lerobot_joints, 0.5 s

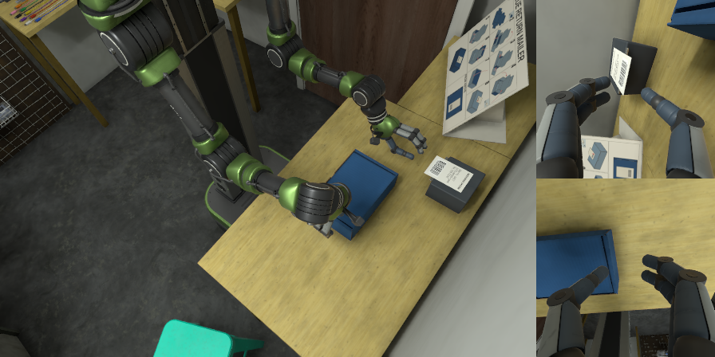R joints 2 21 98 44 -112 108, 571 -169 977, 0 0 -100, -2 -100 0, 44, tips 0 -32 146, 12 30 147, -12 29 147. L joints -5 -4 106 1 -72 8, 618 182 919, 93 -1 -36, -36 -10 -93, 41, tips 0 30 145, 12 -28 146, -12 -28 146. Torso joints 668. Base. Camera 798 -505 1913, -42 30 -86, 75 64 -14
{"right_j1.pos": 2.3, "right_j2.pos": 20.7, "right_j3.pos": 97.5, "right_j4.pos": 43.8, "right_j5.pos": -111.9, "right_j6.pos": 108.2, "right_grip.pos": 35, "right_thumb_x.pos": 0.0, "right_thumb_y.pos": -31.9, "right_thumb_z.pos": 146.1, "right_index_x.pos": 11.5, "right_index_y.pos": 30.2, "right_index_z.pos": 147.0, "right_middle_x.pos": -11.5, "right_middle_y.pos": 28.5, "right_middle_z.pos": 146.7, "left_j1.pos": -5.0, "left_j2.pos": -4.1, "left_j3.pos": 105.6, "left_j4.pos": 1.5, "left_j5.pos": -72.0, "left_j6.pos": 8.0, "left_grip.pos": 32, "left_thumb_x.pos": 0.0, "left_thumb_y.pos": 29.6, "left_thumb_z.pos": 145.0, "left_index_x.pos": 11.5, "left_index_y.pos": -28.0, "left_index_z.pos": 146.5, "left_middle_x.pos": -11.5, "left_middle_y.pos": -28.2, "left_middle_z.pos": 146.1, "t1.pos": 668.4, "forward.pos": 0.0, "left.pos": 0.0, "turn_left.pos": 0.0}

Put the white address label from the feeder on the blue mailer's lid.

{"right_j1.pos": 2.3, "right_j2.pos": 20.7, "right_j3.pos": 97.4, "right_j4.pos": 43.7, "right_j5.pos": -111.9, "right_j6.pos": 108.1, "right_grip.pos": 25, "right_thumb_x.pos": 0.0, "right_thumb_y.pos": -25.8, "right_thumb_z.pos": 145.6, "right_index_x.pos": 11.5, "right_index_y.pos": 24.7, "right_index_z.pos": 146.8, "right_middle_x.pos": -11.5, "right_middle_y.pos": 24.8, "right_middle_z.pos": 146.5, "left_j1.pos": -6.0, "left_j2.pos": -3.0, "left_j3.pos": 100.6, "left_j4.pos": -3.6, "left_j5.pos": -65.8, "left_j6.pos": 5.9, "left_grip.pos": 33, "left_thumb_x.pos": 0.0, "left_thumb_y.pos": 30.3, "left_thumb_z.pos": 145.1, "left_index_x.pos": 11.5, "left_index_y.pos": -29.0, "left_index_z.pos": 146.7, "left_middle_x.pos": -11.5, "left_middle_y.pos": -28.4, "left_middle_z.pos": 146.0, "t1.pos": 668.4, "forward.pos": 0.1, "left.pos": -0.1, "turn_left.pos": 0.0}
